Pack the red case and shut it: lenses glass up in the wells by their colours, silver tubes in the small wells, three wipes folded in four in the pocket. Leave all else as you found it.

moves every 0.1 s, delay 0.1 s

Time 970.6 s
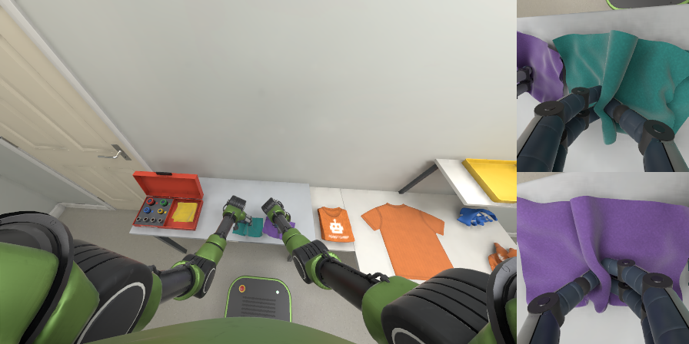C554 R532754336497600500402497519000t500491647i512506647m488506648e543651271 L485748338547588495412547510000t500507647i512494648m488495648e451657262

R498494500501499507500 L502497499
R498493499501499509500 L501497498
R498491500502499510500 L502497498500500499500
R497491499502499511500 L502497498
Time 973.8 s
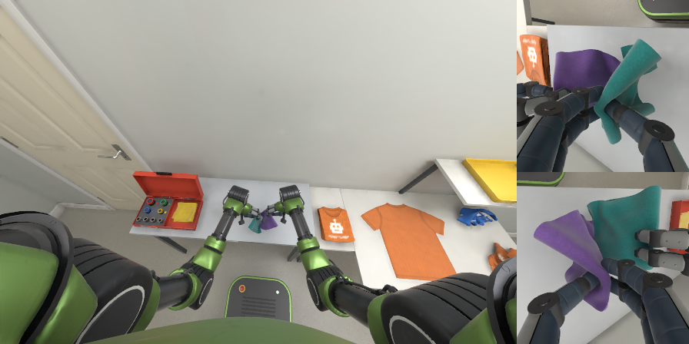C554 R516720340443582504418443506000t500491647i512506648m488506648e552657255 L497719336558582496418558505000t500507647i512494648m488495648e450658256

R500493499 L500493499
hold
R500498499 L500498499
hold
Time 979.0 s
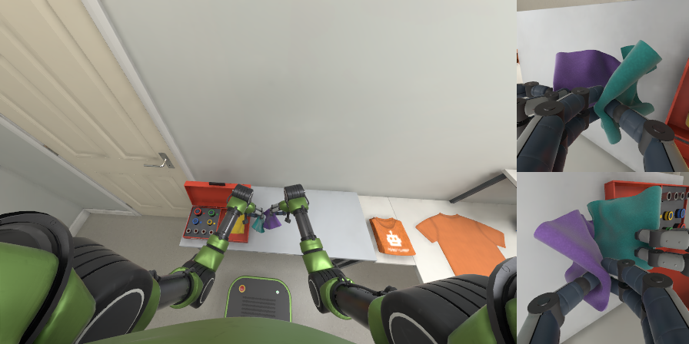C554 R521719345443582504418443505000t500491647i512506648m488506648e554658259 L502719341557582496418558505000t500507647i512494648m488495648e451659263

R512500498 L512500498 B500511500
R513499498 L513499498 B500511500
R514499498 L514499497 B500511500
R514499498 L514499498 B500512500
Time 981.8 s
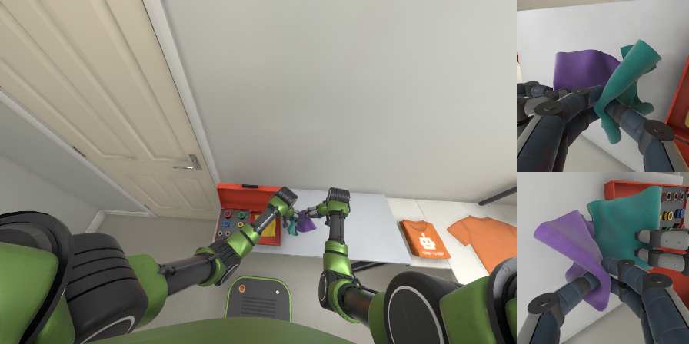C554 R566714334443582505418443506000t500491647i512506647m488506648e557653250 L547714330557582496418558506000t500507647i512494648m488495648e468647271

R519499497 L518499498 B500516500
R518499497 L518499498 B500516500
R517499498 L517499497 B500515500
R516499498 L517499497 B500514500
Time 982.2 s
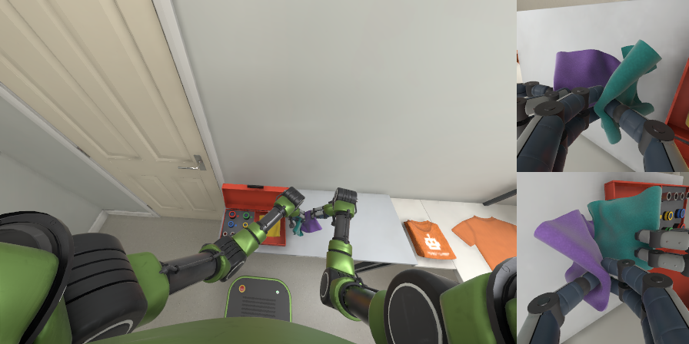C554 R574718336443582505418443506000t500491647i512506648m488506648e561657254 L555718333557582496418558506000t500507647i512494648m488495648e475649275

R516499498 L516499497 B500514500
R516499497 L516499498 B500514500
R515499497 L514499498 B500513500
R514499498 L513499498 B500512501
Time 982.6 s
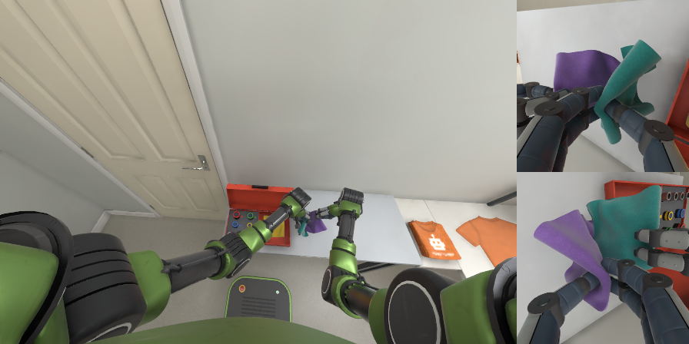C554 R576718335443582505418443506000t500491647i512506648m488506648e558656255 L557718331557582496418558505000t500507647i512494648m488495648e475647277

R513499498 L513499498 B500512501
R513499498 L513499498 B500511500
R512499498 L512499498 B500510499
R512499498 L511499498 B500510500
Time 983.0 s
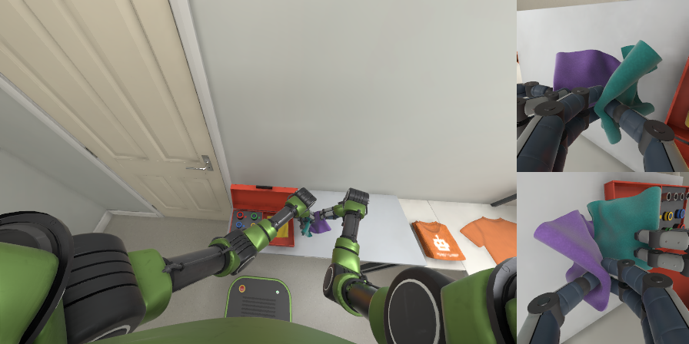C554 R584719334443582505418443506000t500491647i512506648m488506648e562657256 L565719331558582496419558506000t500507647i512494648m488495648e482645279

R510499498 L510499498 B500510500
R509499498 L509498498 B500508500
R508499498 L508499498 B500507500
R508499498 L508499498 B500507500
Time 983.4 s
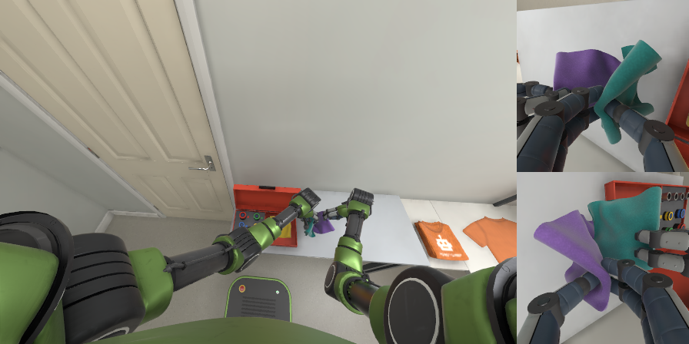C554 R594715337443582505418443506000t500491647i512506648m488506648e569653259 L575715333557582495419558506000t500507647i512494648m488495648e490639282

R507499499 L507499499 B500506500
R505499499 L505499498 B500505500
R504499499 L504499498 B500505500
R503499498 L504499498 B500504500
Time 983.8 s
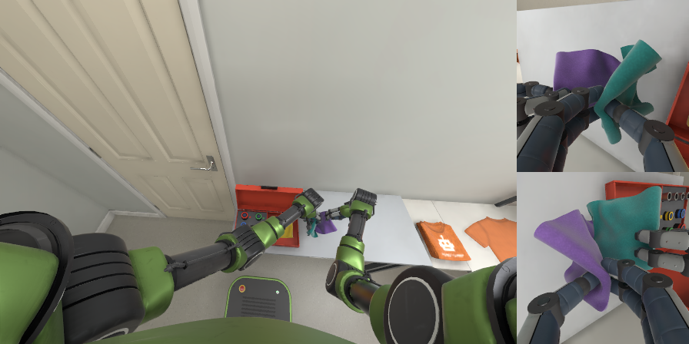C554 R593718334443582503418443504000t500491647i512506648m488506648e568655257 L574718330558582497418558504000t500507647i512494648m488495648e490640278

R502499499 L502499499 B500503500
R502499499 L501499499
L501499499
hold
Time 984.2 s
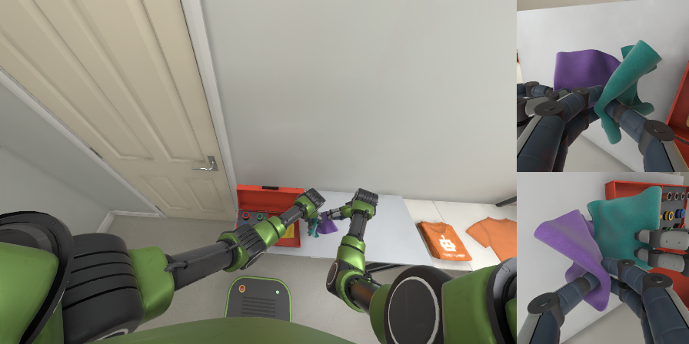C554 R595718334443582503418443504000t500491647i512506648m488506648e570655257 L576717330558582497418558504000t500507647i512494648m488495648e492639279

hold
hold
hold
hold
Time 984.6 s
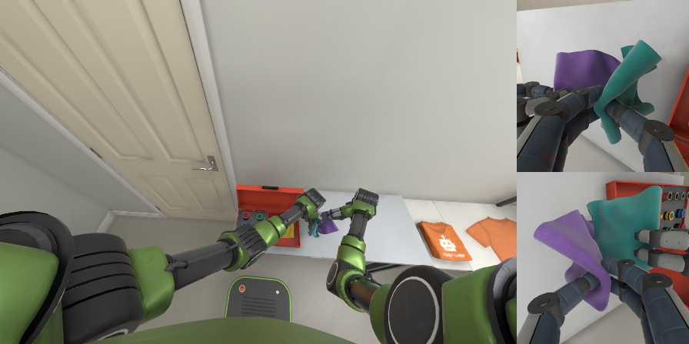C554 R595718334443582503418443504000t500491647i512506648m488506648e569655257 L576718330558582497418558504000t500507647i512494648m488495648e492639279

hold
R498501499 L498501499
R497503499 L497503499
R496505499 L496506499
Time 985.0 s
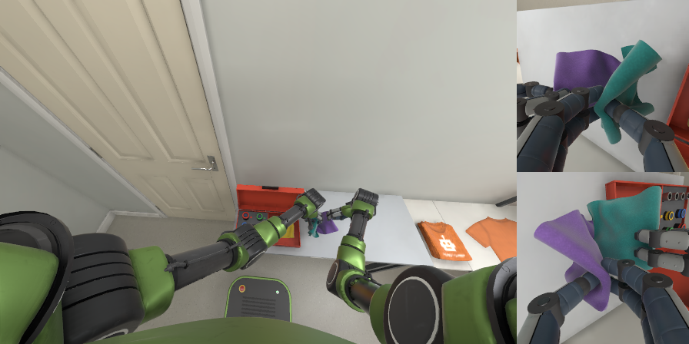C554 R595718334443582503418443504000t500491647i512506648m488506648e570655257 L576718330558582497418558504000t500507647i512494648m488495648e492639279

R495506499 L494508499
R493508499 L493510499
R492509499 L492511499
R492510498 L492512499
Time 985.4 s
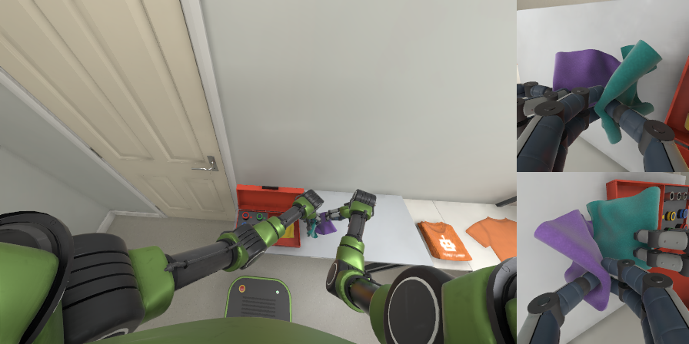C554 R593721334443582503418443504000t500491647i512506648m488506648e569655257 L574721330558582497418558504000t500507647i512494648m488495648e491640279

R492510498 L492512499
R492510499 L491512499
R491510499 L491511499
R490509499 L490511499
